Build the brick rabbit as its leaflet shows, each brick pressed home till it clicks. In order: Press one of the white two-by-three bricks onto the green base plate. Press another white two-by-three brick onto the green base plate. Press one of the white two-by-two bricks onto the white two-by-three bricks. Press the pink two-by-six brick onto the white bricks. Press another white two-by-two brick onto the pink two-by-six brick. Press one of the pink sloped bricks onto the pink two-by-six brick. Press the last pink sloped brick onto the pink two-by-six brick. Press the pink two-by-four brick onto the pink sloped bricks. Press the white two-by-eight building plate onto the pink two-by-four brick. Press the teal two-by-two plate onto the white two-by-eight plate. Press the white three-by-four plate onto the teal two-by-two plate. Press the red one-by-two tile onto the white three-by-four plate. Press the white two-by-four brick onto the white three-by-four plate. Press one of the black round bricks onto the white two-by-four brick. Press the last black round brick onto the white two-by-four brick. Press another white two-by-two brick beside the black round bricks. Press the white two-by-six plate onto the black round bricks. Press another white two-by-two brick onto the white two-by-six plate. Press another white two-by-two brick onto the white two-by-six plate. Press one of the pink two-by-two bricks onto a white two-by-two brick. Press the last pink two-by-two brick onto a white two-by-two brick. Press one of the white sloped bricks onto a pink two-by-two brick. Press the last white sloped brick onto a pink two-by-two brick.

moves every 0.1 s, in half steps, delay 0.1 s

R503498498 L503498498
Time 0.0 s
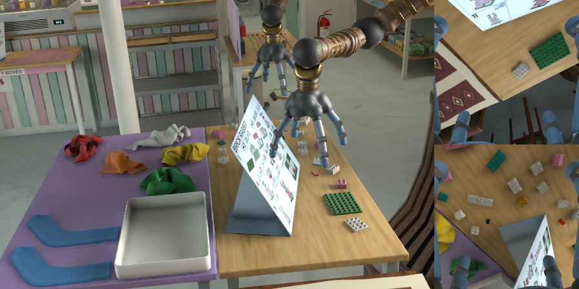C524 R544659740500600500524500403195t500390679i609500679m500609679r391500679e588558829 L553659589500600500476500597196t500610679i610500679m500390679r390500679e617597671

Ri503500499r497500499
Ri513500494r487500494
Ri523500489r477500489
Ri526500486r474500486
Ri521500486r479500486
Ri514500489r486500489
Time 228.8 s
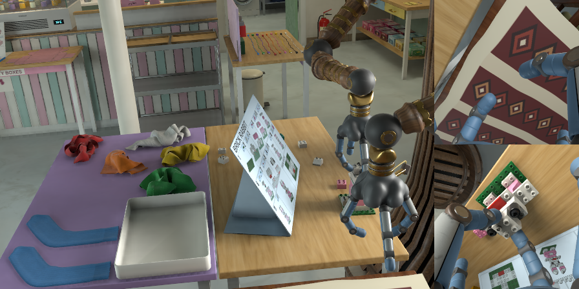C524 R597692614499600498400499503026t500477679i616500677m500522679r384500677e585624720 L584689515500600500600500491053t500536666i646500658m500464666r354500658e679575527

hold
R502508503t500516492i502500499m500477487r499500500
R502514503t500525485i504500498m500464475r497500499
R502518503t500531480i502500499m500456467r499500499
R502518503m500456467r501500500
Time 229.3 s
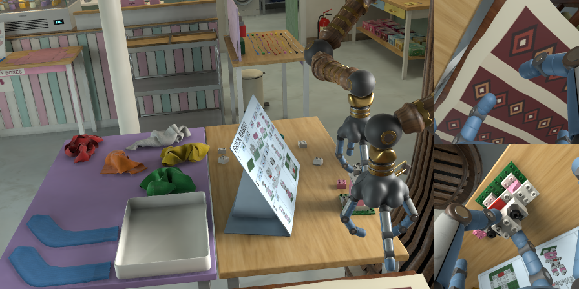C524 R597693614499600498400499503025t500477678i618500676m500521678r382500676e585624720 L584689515500600500600500491053t500536666i646500658m500464666r354500658e679575527

R501522504t500531480i498500501
R501526504t500531480r501500501
R501526504
R501524504
R501510504e497494492
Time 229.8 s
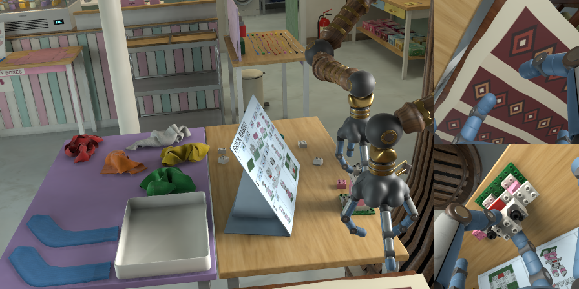C524 R597694614499600498400499503024t500478678i617500676m500521678r383500677e585625720 L584689515500600500600500491053t500536666i646500658m500464666r354500658e678576527

R501498504
R502496503
hold
hold
hold
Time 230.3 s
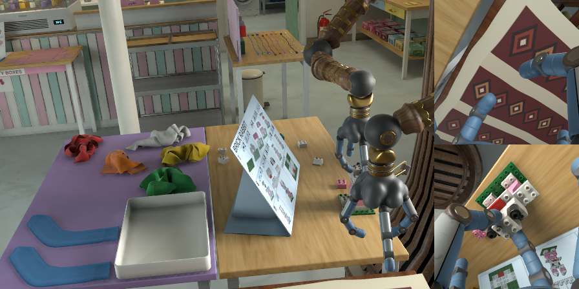C524 R597693614499600499400499503024t500478678i617500677m500522678r383500677e585624719 L584689515500600500600500491053t500536666i646500658m500464666r354500658e679575527

hold
hold
Rt500522487i501500500m500468479r499500499 L501498502
Rt500502499i509500496m500488494r491500495
Rt500458509i519500489m500536508r483500490
R502498503t500426505i523500485m500568506r479500487
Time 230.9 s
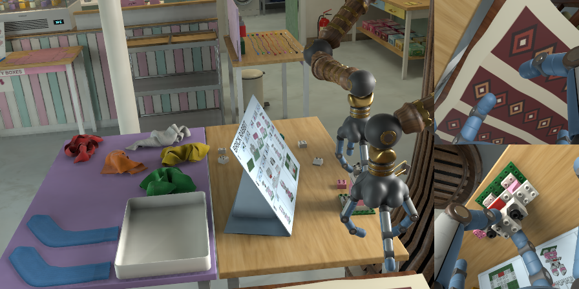C524 R597693614499600499400499503027t500475679i622500674m500522679r379500674e585624719 L584689515500600500600500491053t500536666i646500658m500464666r354500658e679575527

Rt500427500i520500486m500579502r481500487
Rt500458494i513500490m500551496r486500489
Rt500481494m500531492
Rt500490497i502500498
Rt500494498
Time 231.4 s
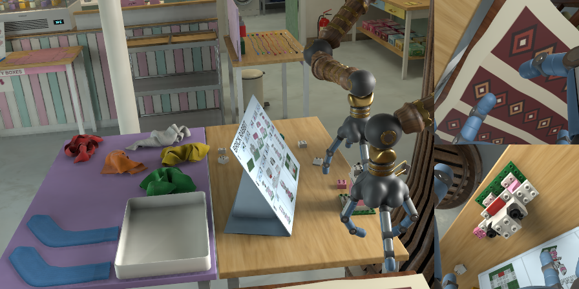C524 R597693615499600498400499503191t500394680i646500658m500604681r355500658e585624720 L584689515500600500600500491053t500536666i646500658m500464666r354500658e679575527

Rt500496499
Rt500498499
R500492507t500511500m500495500
R498478516t500514500m500489500
R494472538500496500500t500512500m500488500
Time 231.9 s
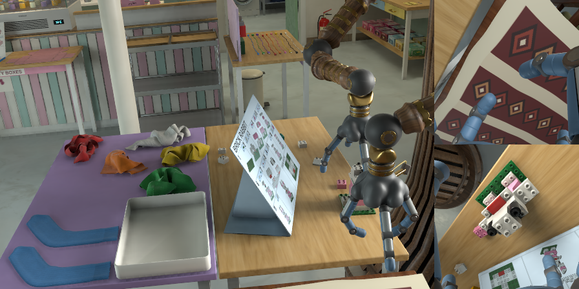C524 R597692615499600498400499503191t500396680i646500658m500606679r354500657e584624720 L584689515500600500600500491053t500536666i646500658m500464666r354500658e679575527

R487478571500490500500t500507499m500489499e479506556
R481490596500488500500t500505500m500489500e479510581
R479500607503486501500t500504500m500488500e486514593
R480506609503486501500t500506500m500488500e492512594
R480508609503486498500t500507500m500488500e494508597
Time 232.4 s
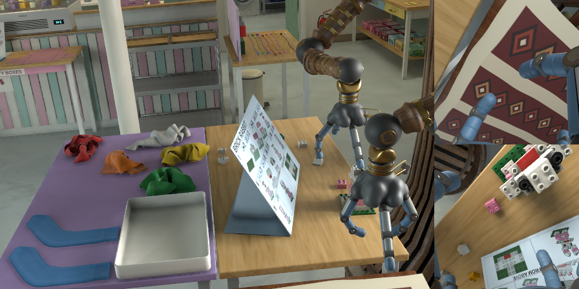C524 R593688634499600498400498494162t500407679i646500658m500589679r354500657e580627739 L584689515500600500600500491053t500536666i646500658m500464666r354500658e679575527

R480508609503486498500t500508500m500488500e497504598
R480508609504486499500t500508500m500488500e500498598
R478508610503486501500t500508500m500488500e500492598
R477506611502484499500t500508500m500488500e501484600
R474506610503484498500t500508500m500488500e502478599
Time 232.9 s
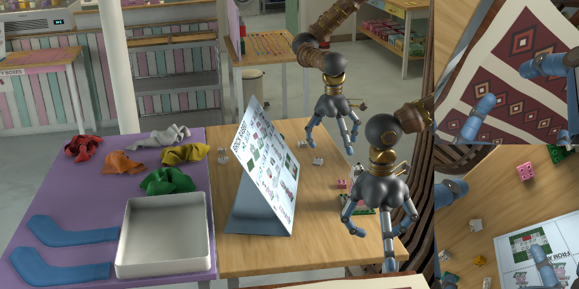C524 R587690664499600498402498480132t500419679i646500658m500571679r354500657e580628769 L584689515500600500600500491053t500536666i646500658m500464666r354500658e679575527

R471506610503486498500t500508500m500488500e503472596
R466508606504486499500t500509500m500488500e505468595
R461510604503484501500t500511500m500488500e509462590
R455512599502484499500t500512500m500488498e510458584
R448514596502484499500t500512500m500488493e509458576
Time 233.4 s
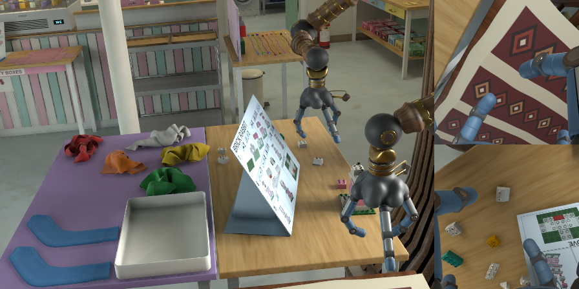C524 R577693696499600499407499464096t500435679i646500658m500551679r354500657e583620798 L584689515500600500600500491053t500536666i646500658m500464666r354500658e679575527

R439518590502482499500t500512500m500489490e507458565
R432522583502484499500t500513500m500489487e505460552
R427524574502484499500t500513495m500490491
R419526567501484502500t500513490m500496495
R414528559501484502500t500511487m500497498
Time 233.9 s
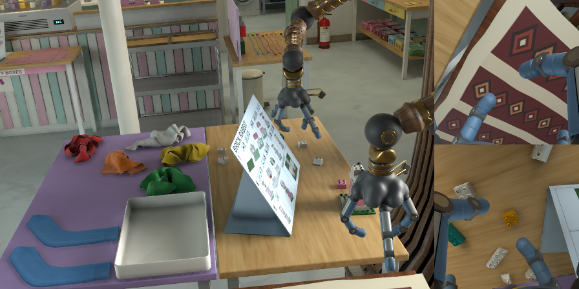C524 R558699718500600500414500449057t500456676i646500658m500533664r354500657e586609816 L584689515500600500600500491053t500536666i646500658m500464666r354500658e679575527

R411528554500484500500t500511489m500498499
R409530547500486500500t500509497i498500502m500491496r502500502e482480495
R409532543501486502500t500497503i501500500m500499500r499500500e477482486
R408534538499486503500t500498499e476490478
R411534536499486503500t500500496
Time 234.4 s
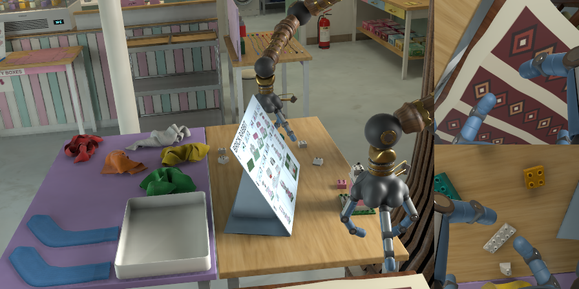C524 R532708732501600500423501437042t500466667i646500657m500528662r354500657e582603817 L584689515500600500600500491053t500536666i646500658m500464666r354500658e679576527

R420534531501488502500t500504496m500501500
R435532525501490502500t500507496i498500502m500489493r503500503
R455526515499492503500t500500499i500500499m500501500r501500500
R478520510t500502499i500500499m500498499r501500501
R493514504t500498501i502500498m500506503r499500499
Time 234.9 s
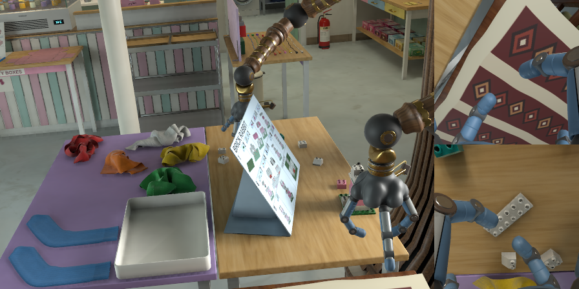C524 R514717738501600500429501429036t500470662i643500660m500526660r356500659e578604810 L584689515500600500600500491053t500536666i646500658m500464666r354500658e679576527

Rt500499501i503500497r499500499
R503500501501500502500i503500497m500503502
Ri505500496r498500498
R501498502i505500496r496500496
R501506502
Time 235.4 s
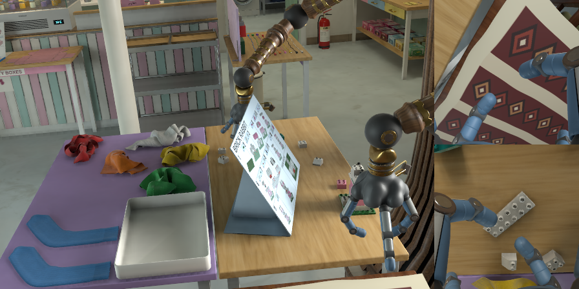C524 R513718738500600500429500429042t500469663i642500661m500530663r357500660e577605809 L584689515500600500600500491053t500536666i646500658m500464666r354500658e679576527

R500520500e495506484
R500534500e496512479
R500538500498498501500r495500496
R502534499
R501522502r497500497
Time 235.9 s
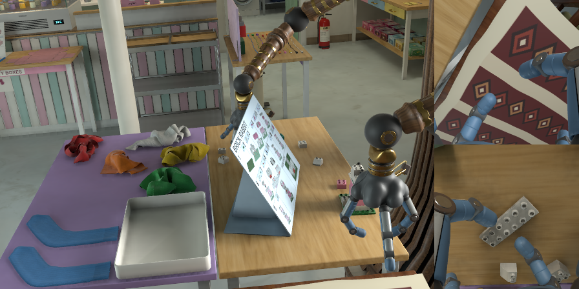C524 R513726738500600500430500429042t500469663i646500658m500530663r355500659e577607806 L584689515500600500600500491053t500536666i646500658m500464666r354500658e679576527

R501512502
hold
hold
Rt500503500m500498500
R503500501t500505500m500495500
hold
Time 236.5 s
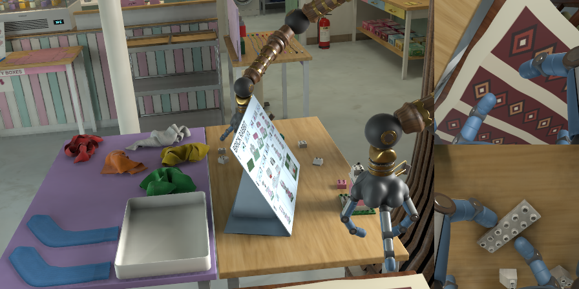C524 R513728738500600500430500429040t500470662i646500658m500530663r354500657e578609804 L584689515500600500600500491053t500536666i646500658m500464666r354500658e679576527

R504500502t500504501m500496501
Rt500504501m500496501
Rt500504500m500495500
Rt500502500m500495500
Rt500501499i499500501m500497498r502500502
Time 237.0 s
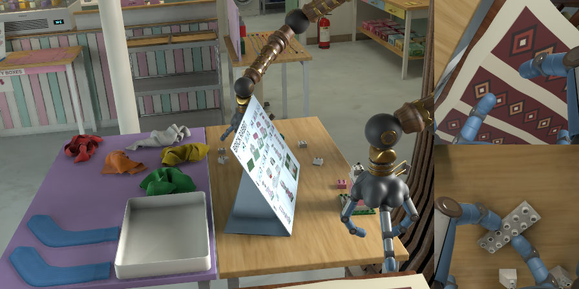C524 R513728738500600500430500429026t500477663i646500658m500523663r354500657e578609804 L584689515500600500600500491053t500536666i646500658m500464666r354500658e679576527

R501496502t500502498i497500503m500496497r506500505
R502492503i495500504r507500506
R505482504500502500500t500504498i494500505m500495497r508500506
R513474501i495500504r508500506
R530454495500506500500t500504498i493500505m500495497r508500506e501480523
R552438485500510500500t500505497i493500505m500494496r508500505e506474534
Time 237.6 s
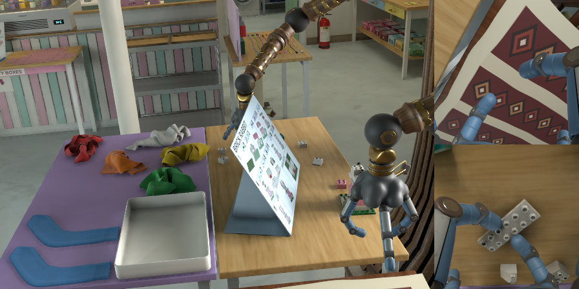C524 R515724738500600500429500430025t500478663i639500664m500522662r364500665e578608807 L584689515500600500600500491053t500536666i646500658m500464666r354500658e679576527

R571436480500512500500i492500506m500493496r508500505e512482537
R586444475499514498500i492500505m500492495r508500505e516492532
R590452470501516497500t500506496i492500505m500491495r508500504e515498523
R590458465501518497500r508500505e513506513
R590462458499518498500i493500504r507500504e512514504
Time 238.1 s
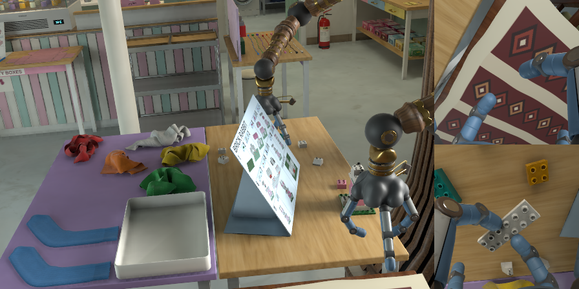C524 R536708730499600500420499440025t500478663i627500672m500522663r377500673e583604817 L584689515500600500600500491053t500536666i646500658m500464666r354500658e679576527

R588464452499518498500i494500503m500490494r506500503e508518495
R585466447501518497500e501520483
R579466441501518497500i496500502r503500501
R573468433500516500500i496500502
R569470426500516500500
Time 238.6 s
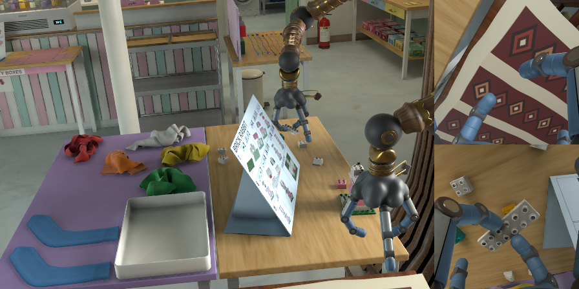C524 R558698715499600500411500455025t500478663i620500675m500522663r384500677e585609816 L584689515500600500600500491053t500536666i646500658m500464666r354500658e679576527

R561472422499516498500e483532437
R555474416499516498500i498500501e479530428
R550478412500516500500e480532418
R544480409500516500500e481532409
R540482407500514500500e484528406
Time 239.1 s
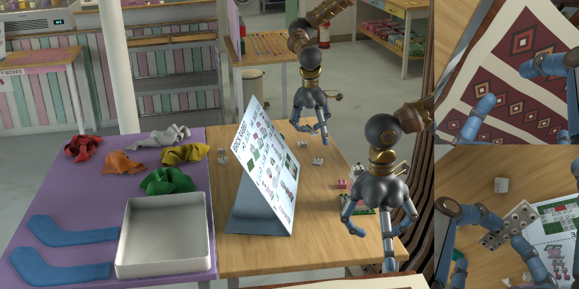C524 R572692694500600500405500469025t500478663i617500677m500522663r384500677e581618798 L584689515500600500600500491053t500536666i646500658m500464666r354500658e679576527

R536484405500514500500e486524402
R533486404498514501500e489520399
R532488403498512501500e491516398
R529490402498512501500e494512396
R529490402497512499500e497506397
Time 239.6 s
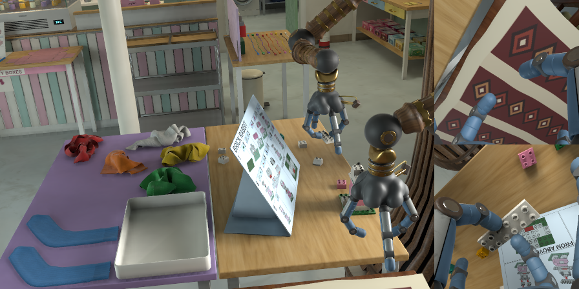C524 R582688664500600501401500483025t500478663i616500677m500522663r384500677e577624770 L584689515500600500600500491053t500536666i646500658m500464666r354500658e679575527

R529490402497512499500e501500399
R529492402498512501500e503496398
R529492402497512502500e505494399
R530494404497510502500e509490401
R530496407497510502500e514486405
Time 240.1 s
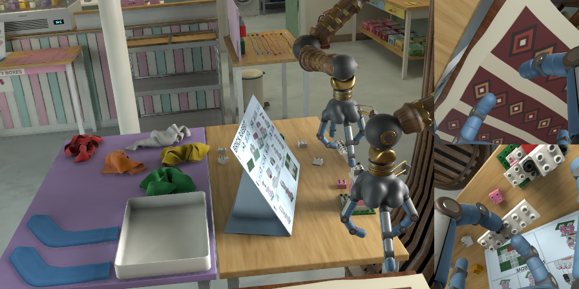C524 R590686636501600502400501495025t500478663i616500677m500522663r384500677e577624741 L584689515500600500600500491053t500536666i646500658m500464666r354500658e679575527

R530500411497510502500e518484410
R526508426496508501500e518488426
R519514445496506501500e516492444
R510514467
R501512487
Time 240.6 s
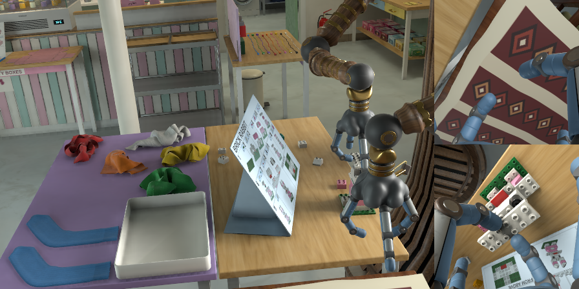C524 R597688615500600501400500503025t500478663i616500677m500522663r384500677e582621719 L584689515500600500600500491053t500536666i646500658m500464666r354500658e679575527

R499508498498500501500
hold
R502498503
hold
hold
hold
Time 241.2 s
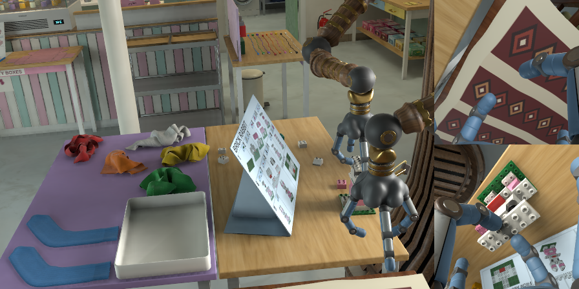C524 R597690614500600501400500504025t500478663i616500677m500522663r384500677e583621718 L584689515500600500600500491053t500536666i646500658m500464666r354500658e679575527

R504502502498500501500
R504504502
R502504503
R501504502
R503504501
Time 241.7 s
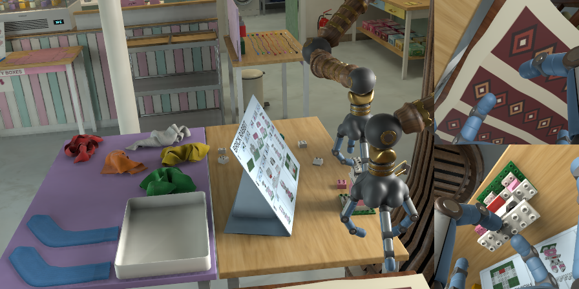C524 R597691614500600500400500504025t500478663i616500677m500522663r384500677e583622718 L584689515500600500600500491053t500536666i646500658m500464666r354500658e679575527

R503502501
R502500503
R503500505
hold
R501502502
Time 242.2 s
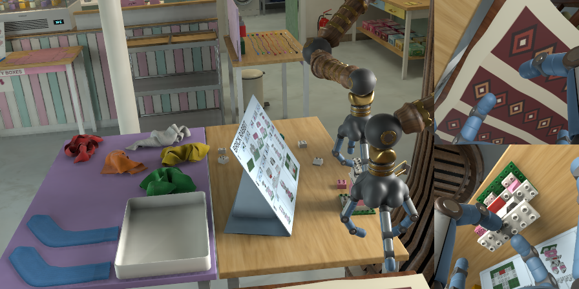C524 R597691614500600500400500504025t500478663i616500677m500522663r384500677e583622718 L584689515500600500600500491053t500536666i646500658m500464666r354500658e679575527

hold
R501502502
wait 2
R501508502t500511492i503500498m500483488r496500498
R501514502t500518486i504500498m500474479
R501518502t500520485i502500499m500471476r498500499
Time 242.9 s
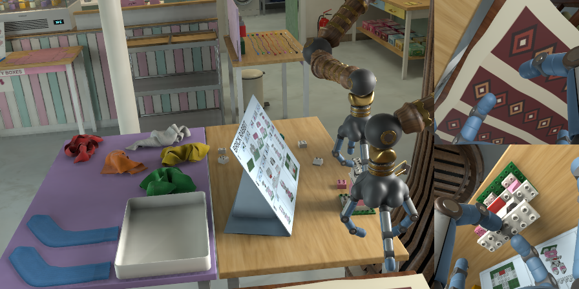C524 R597692614500600500400500503025t500478662i617500676m500522662r383500676e584622718 L584689515500600500600500491053t500536666i646500658m500464666r354500658e679575527

R501522502i499500500r501500501
R501522502i497500501r502500501
R501526502r502500501
hold
hold
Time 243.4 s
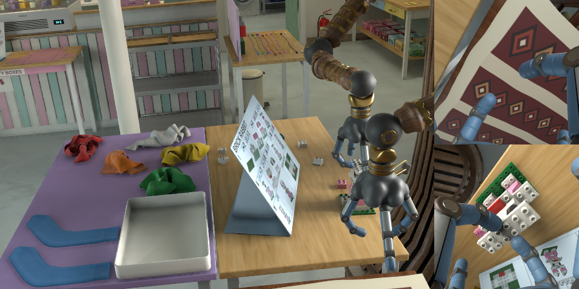C524 R597693614500600500400500503026t500478661i617500676m499523661r383500676e584623718 L584689515500600500600500491053t500536666i646500658m500464666r354500658e678576527

R499510503
R499498503
R501496502
R502498503
hold
Ri499500501m502470475r501500501
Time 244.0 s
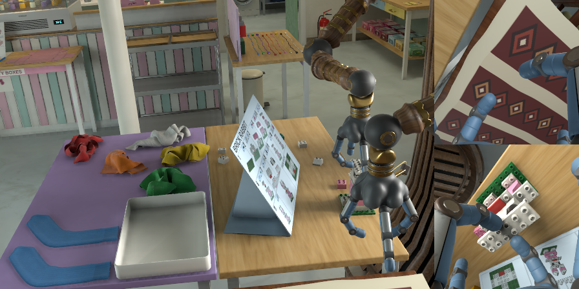C524 R597693614500600500400500504025t500478662i616500676m499523662r383500676e584623718 L584689515500600500600500491053t500536666i646500658m500464666r354500658e679575527

Rt500516488m502474479
Rt500508497i504500498m502485492r496500498
Rt500480515i515500492m501514514r486500492
Rt500439521i517500490m501549522r478500486
Rt500420516i516500490m501576517r477500484
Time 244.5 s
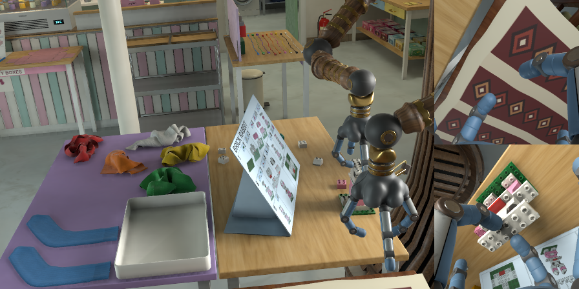C524 R597692614500600500400500504026t500477666i621500675m499522665r379500675e584623718 L584689515500600500600500491053t500536666i646500658m500464666r354500658e679575527

Rt500438501i516500489m500570503r483500487
Rt500468495i513500490m500543495r491500493
Rt500487496i509500493m500520495r496500497
hold
R499496503t500505499m500500499
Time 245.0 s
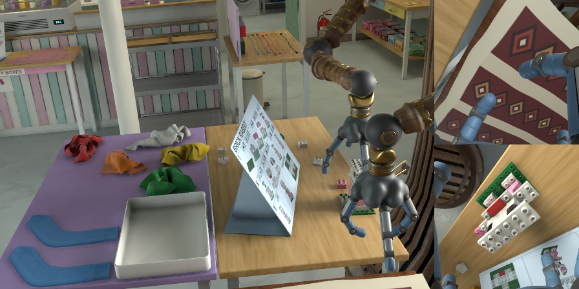C524 R597693614500600500400500504195t500392680i643500661m500606680r355500658e584623718 L584689515500600500600500491053t500536666i646500658m500464666r354500658e679575527

R497482507t500513500m500493500e491488497
R490466514500502500500t500515500m500489500e483484504
R471450529500504500500m500489500e477484520
R452440543500508500500t500505500m500490500e472486535
R441438555500510500500t500503500m500490500e470484546
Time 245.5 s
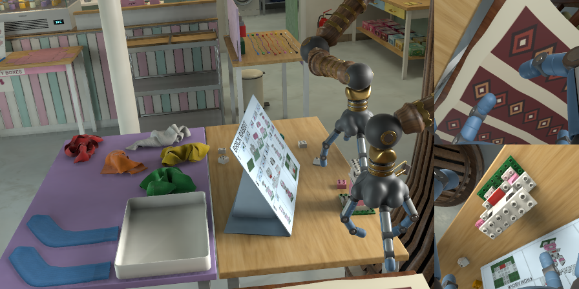C524 R594686617499600500400499505172t500406679i644500659m500597679r354500658e581621721 L584689515500600500600500491053t500536666i646500658m500464666r354500658e679575527

R435442562500512500500t500504500m500490500e471484550
R429444563500512500500t500506500m500490500
R429446563502512499500t500507500m500490500e470478549
R429448563502512499500t500508500m500490500e455454548
R429448563503512501500t500507500m500489500e453444552
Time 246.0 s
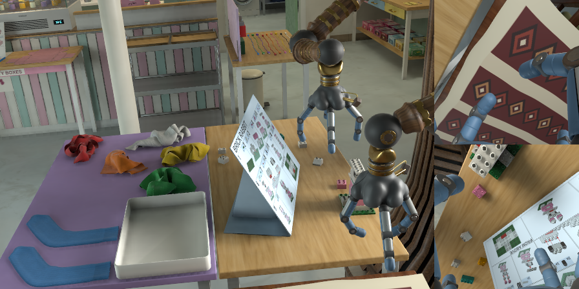C524 R575670633500600499401500516149t500414679i644500659m500582679r354500658e573617737 L584689515500600500600500491053t500536666i646500658m500464666r354500658e679575527

R427448564503512501500t500507500m500489500e453434552
R427448564502512499500t500507500m500489500e458436553
R426448563500512500500t500508500m500488500e461432554
R428450561500512500500t500508500m500488500e469440551
R426452563502514499500t500509500m500487500e482458545
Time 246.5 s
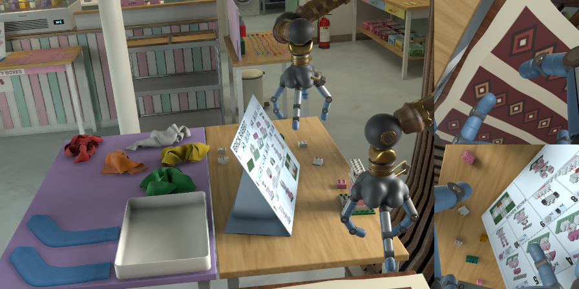C524 R555656650499600499404499527121t500426679i644500659m500566679r354500658e561600754 L584689515500600500600500491053t500536666i646500658m500464666r354500658e679575527

R426454563502514499500t500511500m500487500e489470541
R426456563500512500500t500512500m500487500e489466541
R423460565500512500500t500512500m500487500e483446544
R421466566500514500500t500513500m500493500e485442543
R419472567500514500500t500513499m500494499e492462536
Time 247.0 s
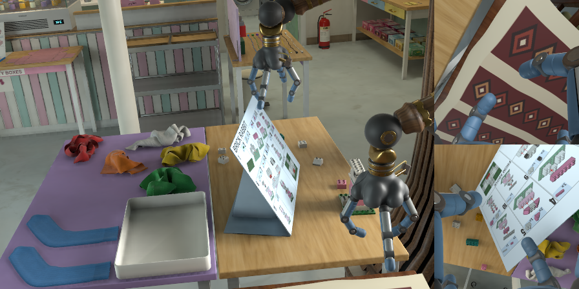C524 R536645666500600499407500538088t500441679i644500659m500548680r354500658e557588769 L584689515500600500600500491053t500536666i646500658m500464666r354500658e679575527

R419482567500514500500t500513499e498480530
R419494570501514502500t500507498i500500499m500487496r502500502e501488528
R422508570501514502500t500501500i501500498m500499500r499500500e503494527
R426522570501514502500t500501500m500498500e505502523
R433538573501514502500t500512497i502500499m500487495r503500502e508508523
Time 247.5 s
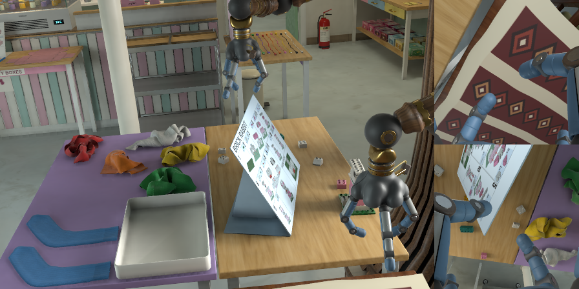C524 R510641686500600500414500551058t500458678i642500661m500536677r355500658e556582780 L584689515500600500600500491053t500536666i646500658m500464666r354500658e679575527

R441552570499512503500t500500501i505500495m500503501r501500500
R451566563499512503500t500499502i505500496r498500498
R458578553500510500500t500495502r495500496
R466588546500508500500
R473594539499508503500r496500496
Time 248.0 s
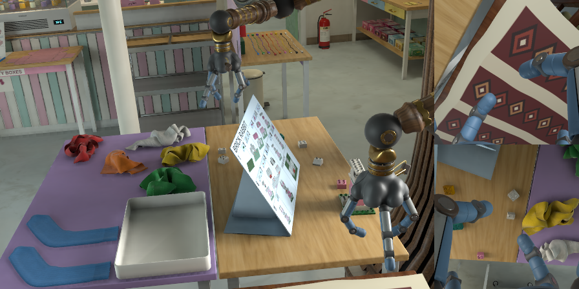C524 R494657704501600500420501561060t500459679i646500658m500539679r358500661e560588785 L584689515500600500600500491053t500536666i646500658m500464666r354500658e679575527

R480600532r498500498
R486604526499504503500r499500499
R491606520
R494604513501502502500e511536469
R497602509e509532463
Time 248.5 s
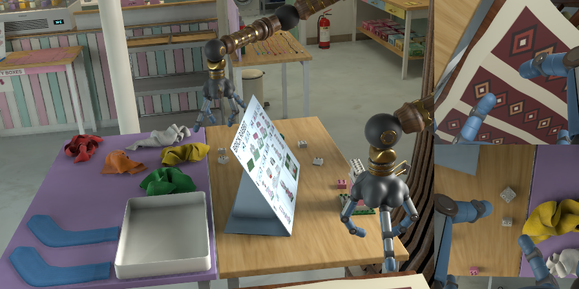C524 R488685712501600499424501565061t500459679i646500658m500540679r354500657e565601782 L584689515500600500600500491053t500536666i646500658m500464666r354500658e679575527

R499598506e511534459
R502586503499502503500e508530461
R503568501e506522465
R503544501
R503526501
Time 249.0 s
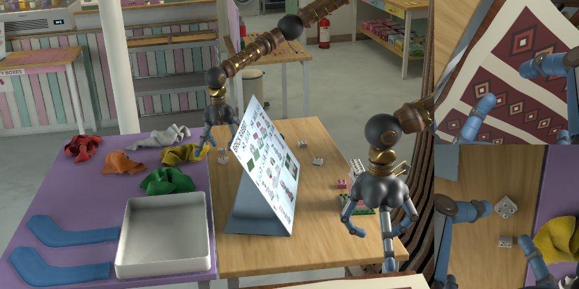C524 R486710714501600500425500566061t500459679i646500658m500540679r354500657e567609774 L584689515500600500600500491053t500536666i646500658m500464666r354500658e679576527

R503510501
hold
hold
hold
R504512502t500505500m500495500
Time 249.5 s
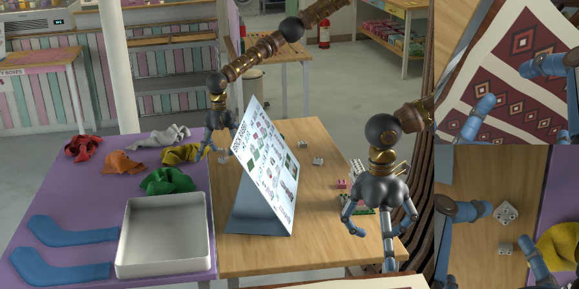C524 R487714713500600500425500566061t500459679i646500658m500540679r354500657e568611772 L584689515500600500600500491053t500536666i646500658m500464666r354500658e679575527

R505524504
R506530501500498500500t500505500m500495500
R504530499t500505500m500495500
R504524502t500505500m500495500
R502514503t500505500m500494500
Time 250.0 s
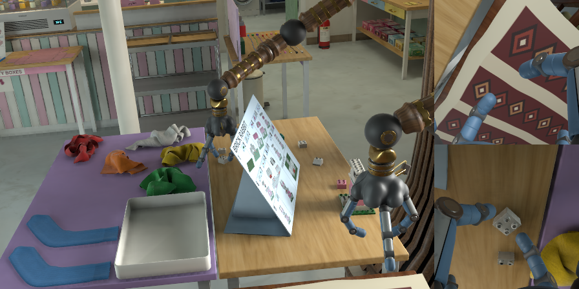C524 R487721713500600500424500565050t500465679i646500658m500535679r354500657e568613768 L584689515500600500600500491053t500536666i646500658m500464666r354500658e679575527

Rt500505500m500494500
R502500503t500505500m500494500
Rt500505500m500494500
Rt500505500m500494500
R503498501t500505500m500494499
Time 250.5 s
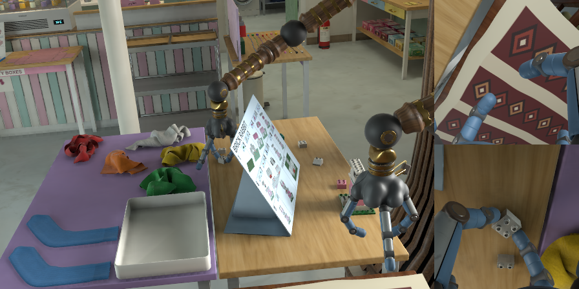C524 R487723714500600500424500565031t500474679i646500658m500525679r354500657e569613767 L584689515500600500600500491053t500536666i646500658m500464666r354500658e679575527

Rt500501500m500498499
Rt500504498i498500502m500492496r502500502
R504496502t500508495i494500505m500485492r507500506
R504480502t500512493i493500506m500481490
R504460502500502500500i492500506m500483491r508500506
